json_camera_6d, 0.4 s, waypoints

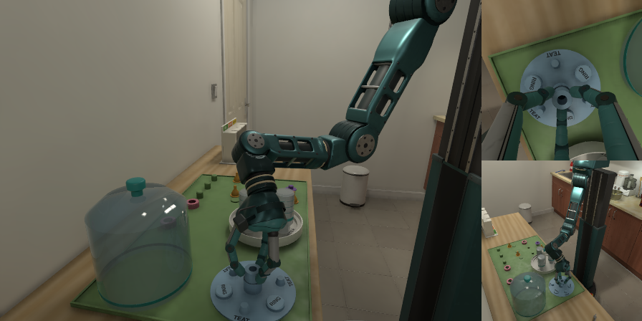R 26 217 543, -13 98 12, -53 -17 83, 29, tips 0 -22 153, 20 12 153, -20 12 153. Base. Camera 421, -1 -96 -30
{"arm": {"position": [0.026, 0.217, 0.543], "rotation": [-0.839, -0.050, -0.542, -0.527, -0.171, 0.832], "gripper": 0.029, "thumb": [0.000, -0.022, 0.153], "index": [0.020, 0.012, 0.153], "middle": [-0.020, 0.012, 0.153]}, "base": [0.000, 0.000, 0.000]}

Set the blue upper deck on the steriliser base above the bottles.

{"arm": {"position": [0.026, 0.213, 0.542], "rotation": [-0.839, -0.051, -0.542, -0.527, -0.171, 0.832], "gripper": 0.011, "thumb": [0.000, -0.005, 0.145], "index": [0.001, 0.000, 0.142], "middle": [-0.001, 0.001, 0.142]}, "base": [0.000, 0.000, 0.000]}
